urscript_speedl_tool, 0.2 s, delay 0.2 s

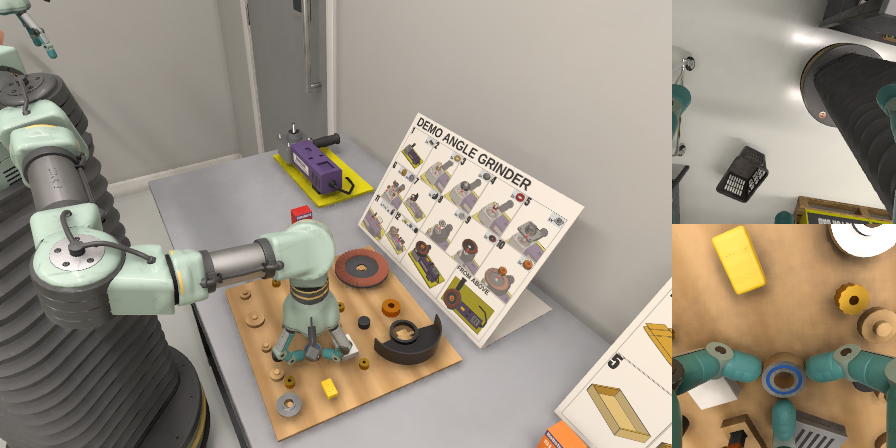R -41 645 474, 0 100 0, -91 0 42, 36, tips 0 -26 132, 22 13 133, -22 13 133. L -786 325 1147, 0 100 0, 95 0 -32, 142, tips 0 82 147, 71 -41 147, -71 -41 147. Base. Camera 663, 0 61 79, 100 0 0

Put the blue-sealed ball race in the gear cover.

speedl(in_tool([0.000, 0.000, 0.000, 0.00, 0.00, 0.00]), a=5) # right
rq_move(215) # right
set_thumb([0.000, 0.009, -0.002]) # right
set_index([-0.007, -0.004, 0.001]) # right
set_middle([0.012, -0.003, 0.000]) # right
speedl(in_tool([0.000, 0.000, 0.000, 0.00, 0.00, 0.00]), a=5) # left
rq_move(0) # left
set_thumb([0.000, 0.000, 0.000]) # left
set_index([0.000, 0.000, 0.000]) # left
set_middle([0.000, 0.000, 0.000]) # left
set_base([0.000, 0.000, 0.00])
